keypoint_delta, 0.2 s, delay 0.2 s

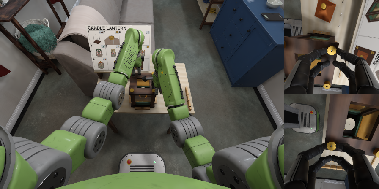R 89 636 398, 0 100 0, -17 0 99, 18, tips 18 -17 146, 18 17 146, -18 5 142, -18 -6 142. L -39 635 531, 0 100 0, -8 0 100, 19, tips 18 18 146, 18 -18 146, -18 -11 143, -18 11 144. Base. Camera 1645, 0 87 50, 100 0 0

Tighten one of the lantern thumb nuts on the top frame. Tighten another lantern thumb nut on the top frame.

R500500499496499515503499486t501524488i499466482m500480488r500520488 L500499496505501484493501517t500474488i500536480m500527485r500473485 B500500500
